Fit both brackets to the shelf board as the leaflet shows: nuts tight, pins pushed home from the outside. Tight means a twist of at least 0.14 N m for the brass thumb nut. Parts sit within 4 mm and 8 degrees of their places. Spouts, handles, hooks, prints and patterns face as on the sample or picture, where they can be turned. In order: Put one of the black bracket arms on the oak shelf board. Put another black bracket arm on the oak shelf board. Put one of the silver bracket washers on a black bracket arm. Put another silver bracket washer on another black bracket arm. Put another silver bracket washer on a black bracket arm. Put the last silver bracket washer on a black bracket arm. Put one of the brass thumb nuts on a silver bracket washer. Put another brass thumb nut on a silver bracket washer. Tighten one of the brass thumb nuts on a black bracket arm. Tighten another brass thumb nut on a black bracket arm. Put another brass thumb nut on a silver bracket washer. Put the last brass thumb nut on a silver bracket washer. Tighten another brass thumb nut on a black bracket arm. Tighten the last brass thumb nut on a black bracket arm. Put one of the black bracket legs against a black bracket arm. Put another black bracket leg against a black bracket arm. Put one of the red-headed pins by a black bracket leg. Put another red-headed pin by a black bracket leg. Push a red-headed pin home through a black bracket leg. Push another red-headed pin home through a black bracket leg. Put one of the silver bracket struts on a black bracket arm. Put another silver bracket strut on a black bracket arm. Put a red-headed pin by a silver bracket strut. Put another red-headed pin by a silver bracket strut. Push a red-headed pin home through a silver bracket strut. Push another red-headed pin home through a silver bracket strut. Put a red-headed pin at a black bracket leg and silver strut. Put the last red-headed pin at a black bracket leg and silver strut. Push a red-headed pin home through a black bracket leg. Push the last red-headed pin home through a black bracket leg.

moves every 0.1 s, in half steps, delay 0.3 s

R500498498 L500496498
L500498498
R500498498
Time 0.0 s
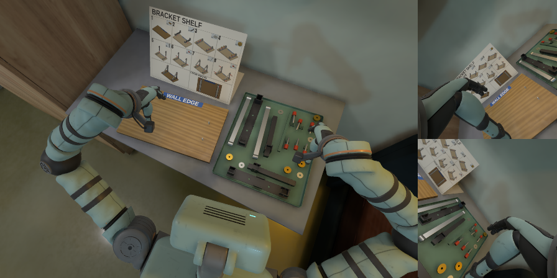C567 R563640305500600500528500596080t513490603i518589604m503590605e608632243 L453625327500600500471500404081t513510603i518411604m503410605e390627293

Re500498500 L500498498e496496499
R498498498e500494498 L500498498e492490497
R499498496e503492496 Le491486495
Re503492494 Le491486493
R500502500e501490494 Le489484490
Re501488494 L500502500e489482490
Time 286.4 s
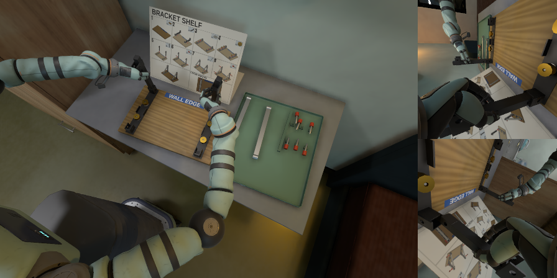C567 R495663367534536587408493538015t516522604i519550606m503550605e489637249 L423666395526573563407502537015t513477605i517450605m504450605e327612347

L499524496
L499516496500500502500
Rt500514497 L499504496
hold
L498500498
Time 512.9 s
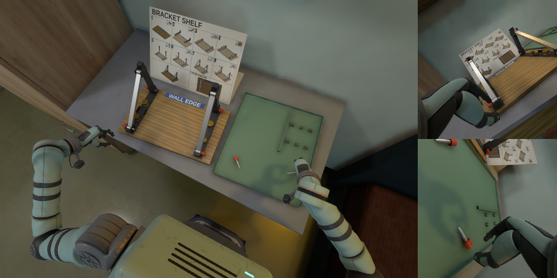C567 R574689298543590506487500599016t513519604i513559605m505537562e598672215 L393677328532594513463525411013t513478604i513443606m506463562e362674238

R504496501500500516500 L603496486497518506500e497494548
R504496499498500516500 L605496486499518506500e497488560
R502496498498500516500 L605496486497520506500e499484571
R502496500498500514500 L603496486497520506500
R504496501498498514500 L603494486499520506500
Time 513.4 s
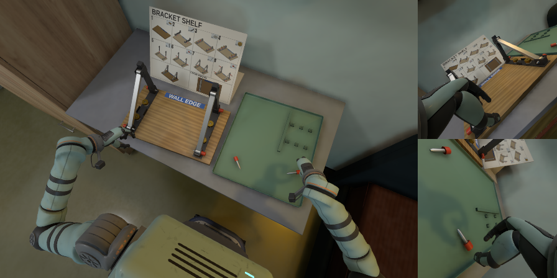C567 R575689299531595505486500599016t513519604i513559605m505537562e599672213 L416677326529596507449521417016t512480604i513441606m506463562e361672246

R504498499500498516500 L605496486499520506500
R504498499500500516500 L607496486497520506500e528468609
R504498501498500516500 L605496488497518506500e540468611
R502496500498500516500 L603494488497518504500e552466609
R502496500498500514500 L603494486499520504500e567476605
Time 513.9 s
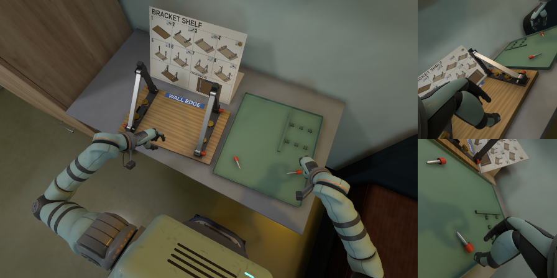C567 R575689299517598503485500599016t513519604i513559605m505537562e599671212 L445677322523597500433515427016t512480604i513441606m506463562e362664268

R502498498498498514500 L603494486499520506500e585494602
R504496499500498516500 L603494488497518506500e601510592
R504496501500500516500 L605498486497518506500e611522580
R502498500498500514500 L607504486497520506500
R500498500498500512500 L603514486497520504500
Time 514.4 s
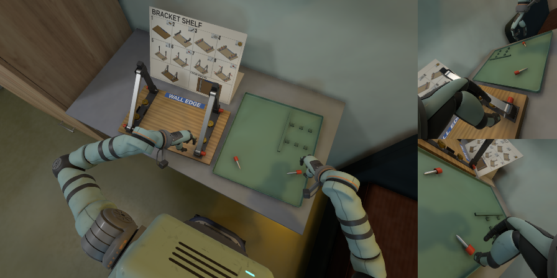C567 R575689299503600500485500599016t513519604i513559605m505537562e600671211 L473677319516599494421509440016t512480604i513441606m506463562e377657297

R502496498498500512500 L599524487497520504500
R502496498500500510500 L589534487497518504500
R500498498501500506500 L577540488497516504500e583542503
R498498498499500504500 L558534493498512502500
L537524496498508500500
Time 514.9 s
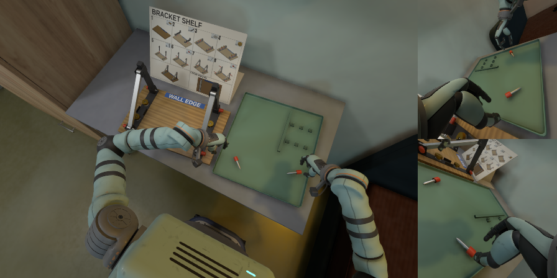C567 R576689300490599498485500599016t513519604i513559605m505537562e600671211 L501681316509599489411503455016t512480604i513441606m506463562e407663314

R498496500 L519514497
L507504497500502500500
hold
hold
hold
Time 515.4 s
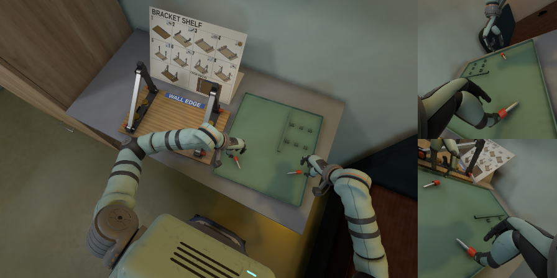C567 R576690300486599498485500599016t513519604i513559605m505537562e600671210 L515689315505599486407500463016t512480604i513441606m506463562e421670314

hold
hold
hold
L498498498
R496496499 L496498499
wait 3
R495518495500504500500 L497518495504504501500
R493538493500508500500 L497538493508506501500
R495540495 L497540493
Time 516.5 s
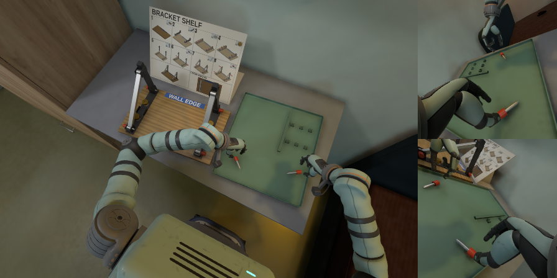C567 R576690300486599498485500599016t513519604i513559605m505537562e599671211 L515690315505599486407499464016t512480604i513441606m506463562e421670314

R498532498 L499534496
R498520498 L498522498
R498508498 L498510500
hold
hold
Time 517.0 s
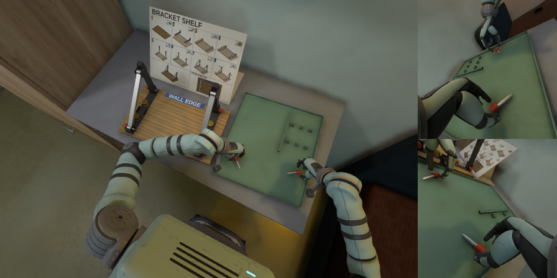C567 R575698299486599498488500599016t513519604i513559605m505537562e597676208 L514698314504599489406500466016t512480604i513441606m506463562e420675311

Rt500503500i500497500 Lt500497500i499503500
Rt500505500i500495500 Lt500495500i499506500
Li500506500
Rt500504500i500495500 Lt500496500i501507500
Rt500504500i500495500 Lt500496500i501507500
Ri500495500 Lt500496500i501507500
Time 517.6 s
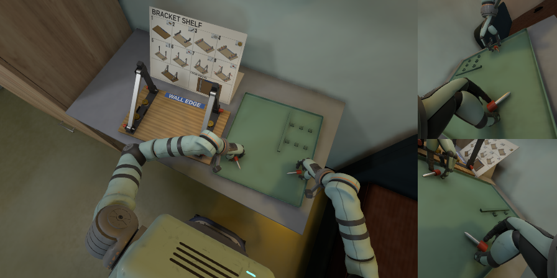C567 R575699299486599498488500599013t513521604i513557605m505537562e597677208 L514700314504599489406500466013t512478604i512443606m506463562e419676310

Rt499504500i500495500 Lt500499500i500503499
Rt500501499i500497499 Lt501494498i501507497m500500499
Rt500506498i501493497m500500499 Lt501489496i502511495m500500497
Rt501512496i502489495m500500497 Lt502486495i503513495
Rt501514496i502488496 Li502512496m500500497
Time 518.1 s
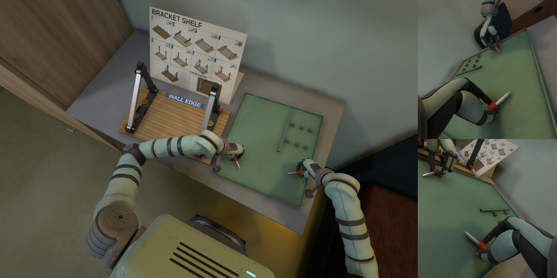C567 R575699299486599498488500599006t513526605i513551606m505537562e597677208 L514700314504599489406500466006t512475605i513450606m506463562e419676310

Rt502513496m500500497 Lm500500497
Rm500500497 Li501513495
Lm500500497
Rm500500497
L498494500
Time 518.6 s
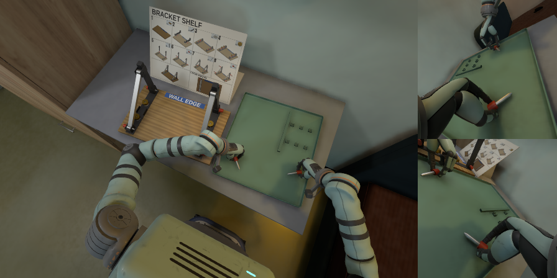C567 R575699299486599498488500599004t513527604i513550605m505537559e597677208 L514700314504599489406500466004t513473604i514451605m506463558e419676310

R498484500 L498472500m500500498
R498470500m500500498 L496446499
R496464499500502500500 L490424502502496498500
R494460501 L481410507503492496500m500499498
R483458505502504500500m500501498e501490518 L474402512503490496500e488446524
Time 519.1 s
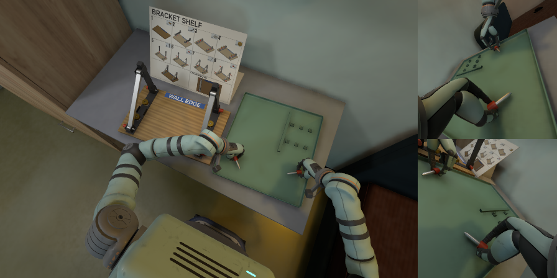C567 R575698299486599498488500599004t513527604i513550605m505537556e597676208 L514697314504599489406500466004t513473604i513451605m506463555e420675311

R472456512506506501500e498494526 L472400514503488496500e488442524
R465456517506508501500e497492530 L467400515503486496500e481434521
R461456518506510501500e495490534 L461404518501486496500e473434516
R459456518508510501500 L447418526501486496500
R459458518508508503500 L432434534503484496500
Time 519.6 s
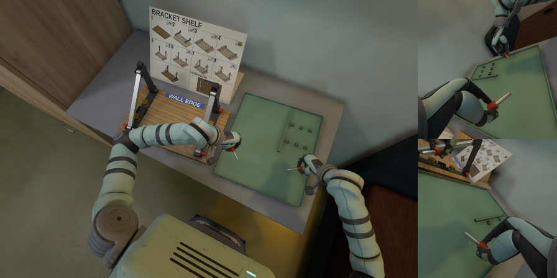C567 R572688301486599501491498600004t513527604i513550605m505538553e599672212 L509674317508599492409504459004t513473604i513451605m506462553e417660318

R461456518506508503500 L421452542503484494500
R461456518506510501500 L412472547503484494500e418490467
R461458518508510501500 L408488548503484494500e418502457
R461458518508510501500 L410496549501484496500e422504454
R461456518506510503500 L410500549501484496500e429506451
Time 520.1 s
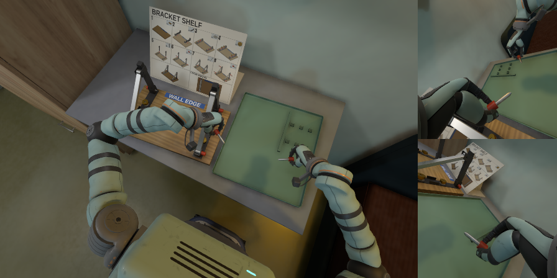C567 R561677307485598508500492600004t513527604i513550605m505538553e598669221 L494654326513599495416509447004t513473604i513451605m506462552e402645317

R463458517506508503500 L408500548503486496500e437510450
R463458517506508501500 L408500548503486496500e447516451
R463458517506510501500 L410500549503484494500e458522455
R463458517508510501500 L410500549503484496500e468526461
R465462515508508501500 L408500548503484496500e477528466
